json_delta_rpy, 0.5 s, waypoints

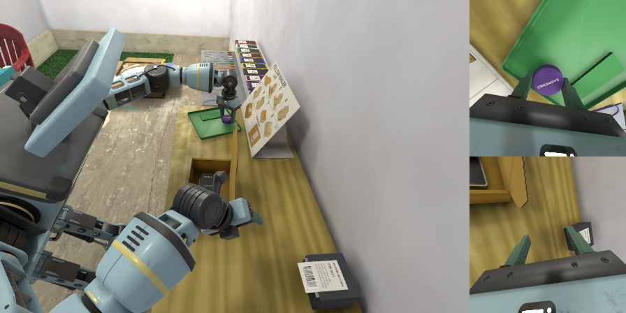R 631 -215 1031, 54 26 -80, 84 -4 55, 72. L 646 474 883, 0 -1 -100, -73 68 -1, 55. Base. Camera 533 -545 1582, 12 72 -68, 99 -10 7

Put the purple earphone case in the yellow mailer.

{"right": {"position": {"x": -0.2, "y": -0.2, "z": 0.3}}, "left": {"position": {"x": -38.4, "y": -85.5, "z": 69.8}, "rotation": {"roll": -0.1, "pitch": 0.3, "yaw": 17.3}, "grip": 0.45}, "base": {"forward": 0.0, "left": -0.1, "turn_left": 0.0}}
